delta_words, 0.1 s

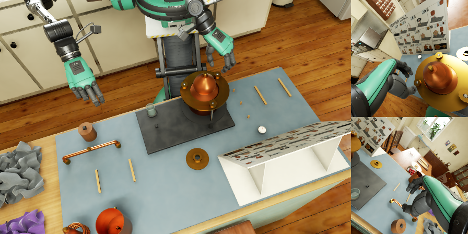R -301 675 496, 6 99 -13, 46 -14 -88, 37, tips 15 21 124, 24 73 125, 6 72 125, -10 40 66, -21 39 59. L 104 695 621, 0 100 0, -85 0 53, 31, tips 15 -24 124, 24 -70 125, 6 -70 125, -9 -40 66, -21 -39 60. Base. Camera 929, -6 85 52, 100 7 0

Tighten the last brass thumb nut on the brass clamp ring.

Rt500500500i500500501m501500500r500500500l500500500 L down 9 tipaway 0 open 1t500500500i500500500m500501500r500500500l500500500
